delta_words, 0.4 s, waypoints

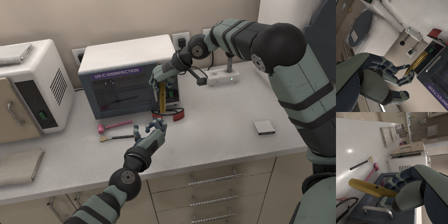R -67 441 669, -20 89 40, -97 -11 -22, 16, tips 13 23 105, 18 52 105, 3 52 105, -10 45 102. L -108 446 492, -34 -1 94, -94 -2 -34, 44, tips 12 -11 104, 20 -67 105, 5 -67 105, -9 -33 55. Camera 642, -7 63 77, 99 10 0

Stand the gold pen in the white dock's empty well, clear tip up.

R right 69 away 75 tipaway 3 cw 16 close 15t500514496i499492498m501496498r500500500 L right 0 open 1t500501500i500500500m500500500
